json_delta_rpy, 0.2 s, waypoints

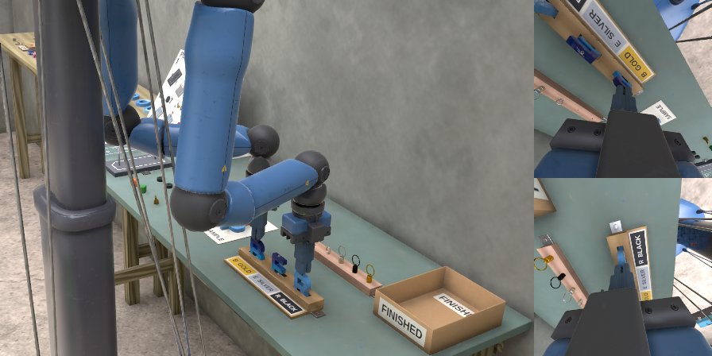R 319 -146 86, 0 0 -100, -100 6 0, 2. L 323 33 86, 0 1 -100, -58 81 0, 2. Base. Camera -550 -1223 860, 53 75 -38, 83 -56 5

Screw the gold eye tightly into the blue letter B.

{"right": {"position": {"x": -0.4, "y": -0.9, "z": -2.2}, "rotation": {"roll": 0.0, "pitch": 0.0, "yaw": -25.0}, "grip": 0.00}, "left": {"position": {"x": -0.2, "y": -0.6, "z": -1.2}, "rotation": {"roll": -0.5, "pitch": 0.1, "yaw": -26.5}, "grip": 0.00}, "base": {"forward": -0.1, "left": -0.1, "turn_left": 0.0}}
